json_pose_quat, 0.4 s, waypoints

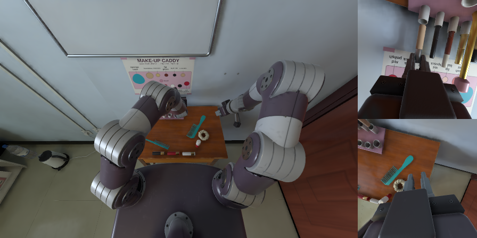R 464 -242 918, 40 20 -89, 42 -91 -1, 21. L 597 9 905, 87 8 -49, -10 100 -1, 16. Base. Head 0 57. Camera 12 -1 1551, 54 0 -84, 0 -100 0
{"right": {"position": [0.464, -0.242, 0.918], "rotation": [0.055, -0.950, -0.210, -0.224], "gripper": 0.021}, "left": {"position": [0.597, 0.009, 0.905], "rotation": [0.503, -0.045, 0.863, 0.020], "gripper": 0.016}, "base": [0.000, 0.000, 0.000], "head": [0.001, 0.998]}

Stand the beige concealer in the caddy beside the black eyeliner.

{"right": {"position": [0.464, -0.242, 0.919]}, "left": {"position": [0.597, 0.008, 0.891], "gripper": 0.000}, "head": [0.003, 0.997]}
